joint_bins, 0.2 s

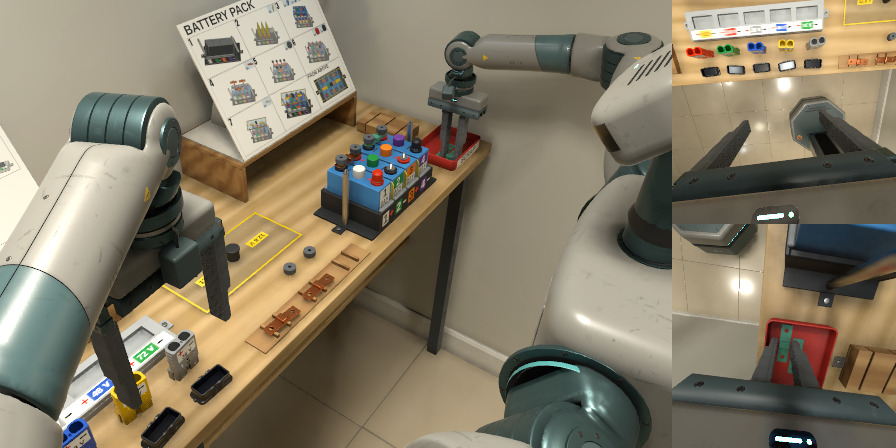R joints 108 79 -118 84 -85 81 98, 511 -669 20, -1 1 -100, 100 -8 -1, 25. L joints 124 56 -92 119 -60 102 -113, 451 286 292, 0 0 -100, 0 -100 0, 128. Torso joints 618. Base. Camera 81 565 803, 41 -67 -62, -85 -53 0

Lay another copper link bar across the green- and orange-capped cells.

132 128 131 128 128 135 128 49 128 128 128 128 128 128 128 255 128 128 128 128
